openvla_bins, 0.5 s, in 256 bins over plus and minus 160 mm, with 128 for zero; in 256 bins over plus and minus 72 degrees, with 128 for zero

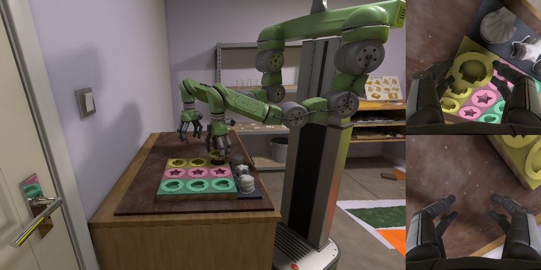R -62 13 1042, 3 94 33, -71 25 -66, 64, tips 19 -40 146, 18 40 146, -18 40 147, -18 -40 146. L 66 78 893, 3 94 33, 49 27 -83, 69, tips 18 42 147, 18 -44 147, -18 -44 147, -18 43 147. Base. Camera 456, -3 -95 -33

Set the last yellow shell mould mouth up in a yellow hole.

129 128 127 128 128 128 130 128 128 128 128 128 128 128 128 128 128 128 128 129 128 128 128 128 128 111 128 128 128 128 128 128 128 128 128 128 128 128 128 128 128
